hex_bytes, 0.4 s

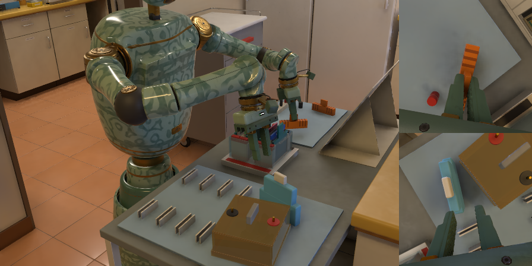R 135 535 982, 15 97 -19, -78 -1 -63, 27. L 314 640 1448, 17 99 1, 3 0 -100, 7. Base. Camera 725, -2 43 90, 100 5 0

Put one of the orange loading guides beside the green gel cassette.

800800800800800800C116C595B43C85D7F05AAFFF800800800
